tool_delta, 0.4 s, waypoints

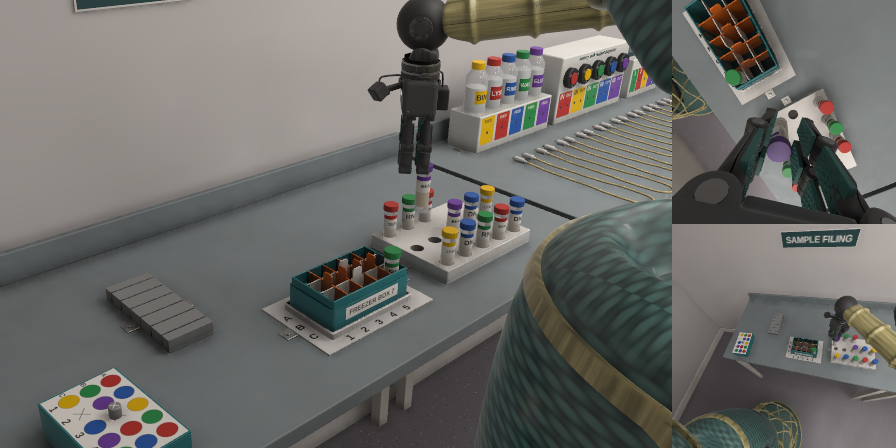R 146 451 1172, 0 100 1, 4 -1 100, 27. Base. Camera 669, 1 44 90, 100 -3 0

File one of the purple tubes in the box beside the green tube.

R575368512501500500494 B500500500
